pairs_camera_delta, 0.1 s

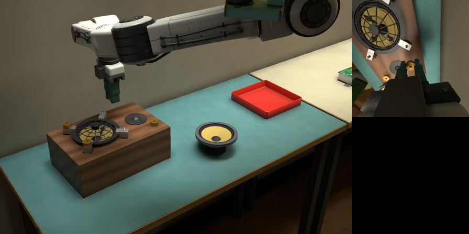R -201 -64 1389, 0 86 52, -56 -43 71, 23. Base. Camera 1650, 0 -86 -51

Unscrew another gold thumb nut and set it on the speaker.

position x=+28 y=-9 z=+21 rotation rx=-0.1 ry=+23.2 rz=+13.8 grip=-10 | base forward=+0 left=+0 turn_left=+0.0
